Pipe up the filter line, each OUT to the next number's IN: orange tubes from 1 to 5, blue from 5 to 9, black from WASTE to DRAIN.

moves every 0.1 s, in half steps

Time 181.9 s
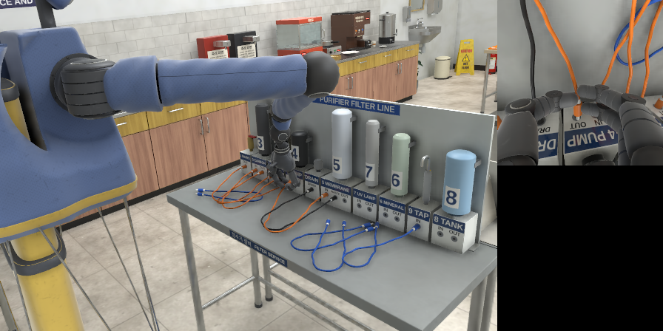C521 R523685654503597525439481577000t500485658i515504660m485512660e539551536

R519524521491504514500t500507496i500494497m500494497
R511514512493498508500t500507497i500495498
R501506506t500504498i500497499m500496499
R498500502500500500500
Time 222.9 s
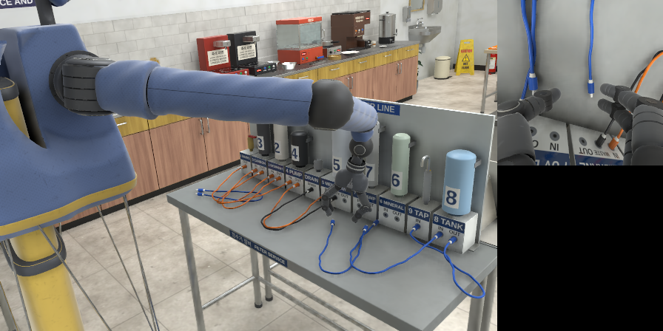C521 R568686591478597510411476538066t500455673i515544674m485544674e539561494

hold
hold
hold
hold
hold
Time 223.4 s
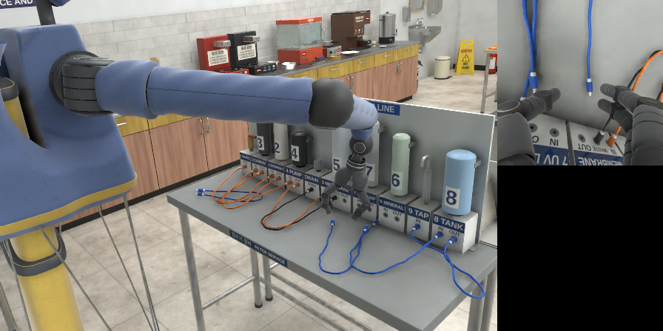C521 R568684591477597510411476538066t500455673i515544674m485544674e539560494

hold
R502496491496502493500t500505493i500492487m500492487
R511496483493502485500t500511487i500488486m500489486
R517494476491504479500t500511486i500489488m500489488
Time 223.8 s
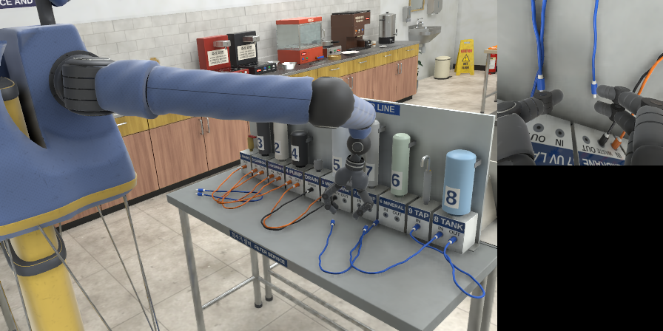C521 R570685589485599506410483540049t500463664i515534663m485534663e539560493

R521494473491504475500t500508491i500490495m500490495
R515496476491502479500i500491499m500491499
R509498486493502485500t500502500i500495500m500495500
R503498493t500503500i500495500m500495500
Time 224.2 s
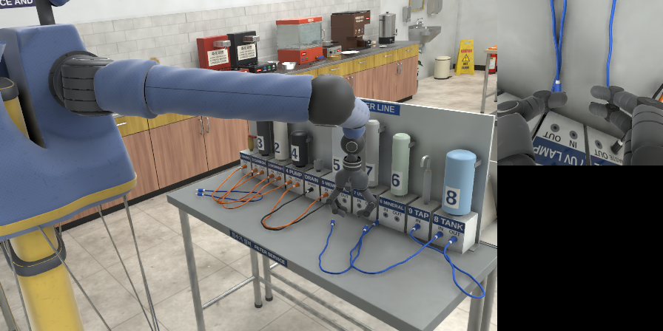C521 R574685584498600501409498542034t500468658i515525660m485525660e538558490

Rt500506501i500496500m500496500
Rt500506500
Rt500505500
Rt500504500
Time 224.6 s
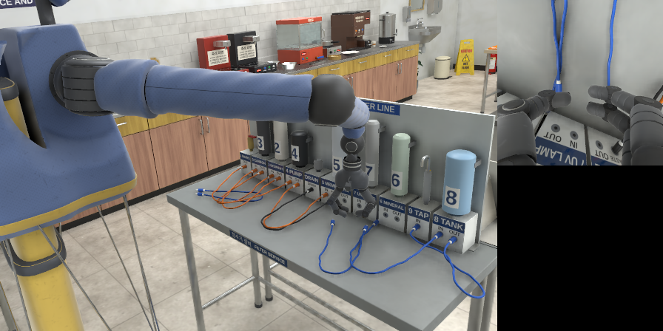C521 R574685584498600501409498542024t500475659i515522660m485522660e538558490

Rt500501499i500497499m500497499
Rt500502500i500499500m500499500
Rt500501500i500501500
Ri500501500m500501500
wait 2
R496498501
hold
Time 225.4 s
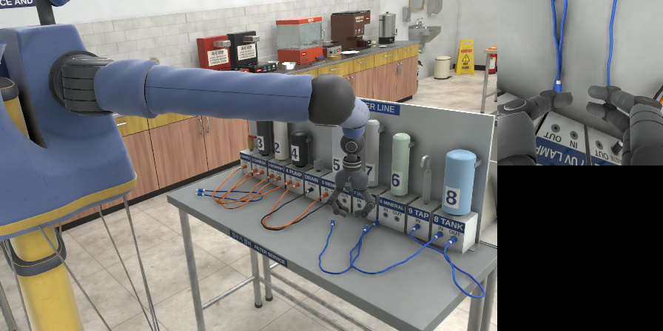C521 R574685584498600501409498542021t500477659i515521660m485521660e538558490

hold
R498496500
hold
R503500495
R514506487500498498500
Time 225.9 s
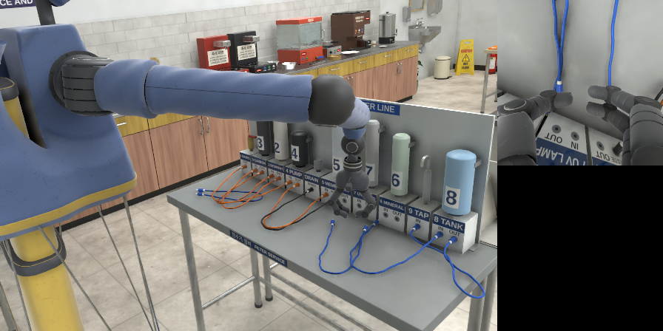C521 R575685583498600501409498542021t500477659i515521660m485521660e538558490

R526514476
R536522470500496500500
R533524472
R521520483
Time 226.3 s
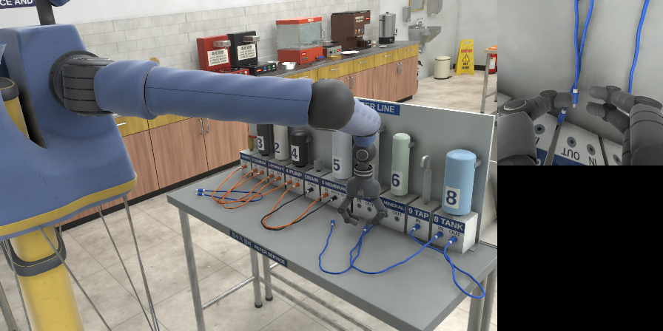C521 R582691577498600501408498540021t500477659i515521660m485521660e538560489

R509512494
hold
hold
hold
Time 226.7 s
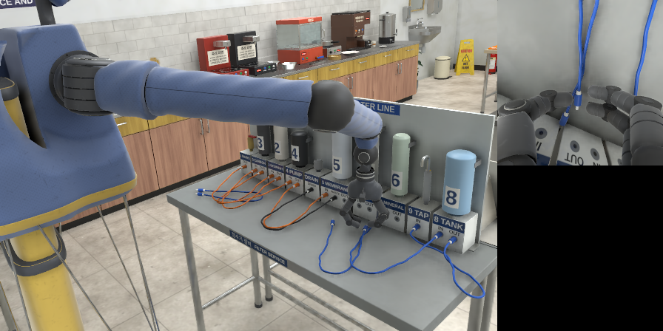C521 R583692577498600501408498540021t500477659i515521660m485521660e538561489

R498498498
hold
hold
R501506506500504500500
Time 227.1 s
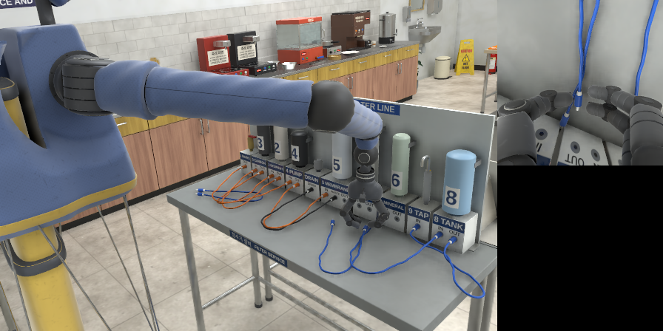C521 R583692577498600501408498540021t500477659i515521660m485521660e538561489

R504516511500506500500
R502518510500504500500
R499514504
R492506502500498498500
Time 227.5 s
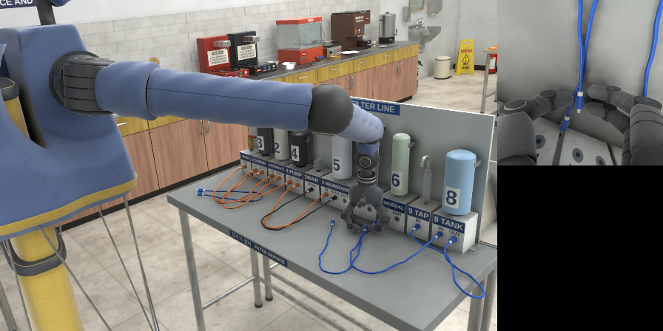C521 R584697578498600501410498543021t500477659i515521660m485521660e538564492

R486500503500492498500
R477496507500486500500
R472498510500482500500
R466500511500478500500
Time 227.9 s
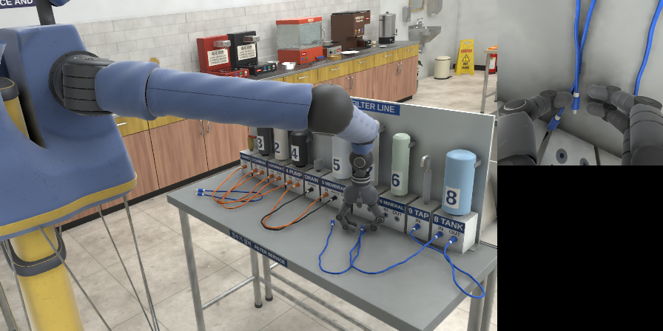C521 R579697580499600500405498532021t500477659i515521660m485521660e538564492

R465504508500476500500
R475506497500482500500
R483510489500490500500
R490510490
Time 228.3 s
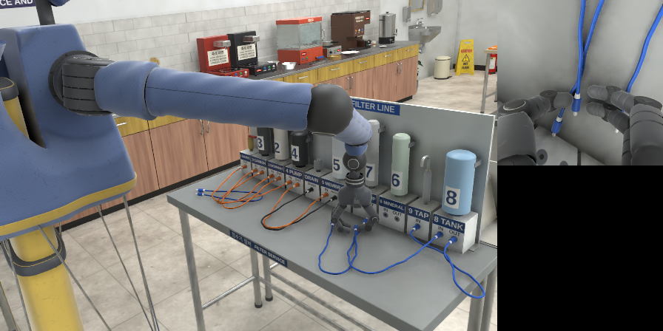C521 R575698580499600500402499520021t500478657i515521660m485521660e538563490

R492508493500498502500
hold
Rt500499503
hold
R493504497t500498504
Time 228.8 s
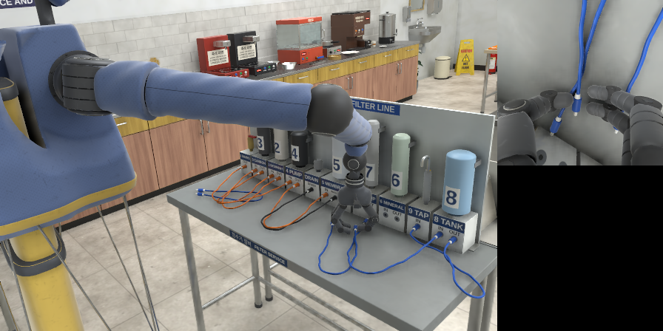C521 R575698580499600501402499519020t500478657i515521660m485521660e538563490

R493496497
R495492495498504500500t500498504
R496494491498508500500
R498496492500510502500
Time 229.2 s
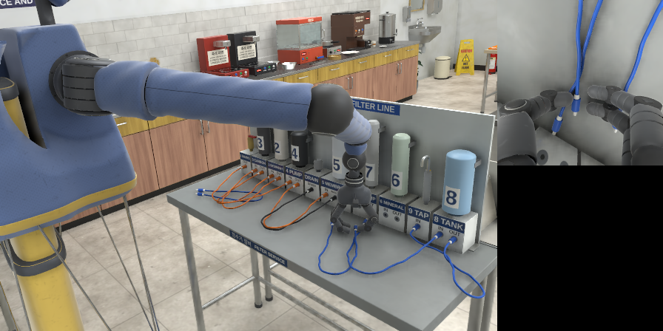C521 R575697579499600500403499523022t500477660i515521660m485521660e538563489

R499498494
R499502496500504500500
R498510498
R498514498t500499501
